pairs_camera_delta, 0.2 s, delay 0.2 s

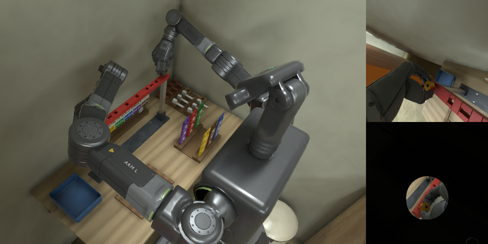R -82 -228 1271, -11 65 75, -43 65 -63, 20, tips 15 30 124, 23 65 125, 6 64 125, -10 43 56, -22 42 51. L -331 15 1017, -4 79 61, 91 -23 36, 21, tips 15 -29 124, 23 -64 125, 7 -65 124, -10 -43 55, -22 -42 51. Base. Camera 1127, 11 -66 -74

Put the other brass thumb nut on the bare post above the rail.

R: position x=+0 y=+0 z=+0 grip=-15 thumb thumb_x=+1 thumb_y=+16 thumb_z=-5 index index_x=-1 index_y=-10 index_z=-3 middle middle_x=+0 middle_y=-8 middle_z=-3 ring ring_x=+0 ring_y=+0 ring_z=+0 little little_x=+0 little_y=+0 little_z=+0 | L: position x=+1 y=-4 z=-4 grip=-15 thumb thumb_x=+2 thumb_y=-18 thumb_z=-6 index index_x=-2 index_y=+11 index_z=-3 middle middle_x=+0 middle_y=+7 middle_z=-2 ring ring_x=+0 ring_y=+0 ring_z=+0 little little_x=+1 little_y=+0 little_z=+0 | base forward=+0 left=+0 turn_left=+0.0
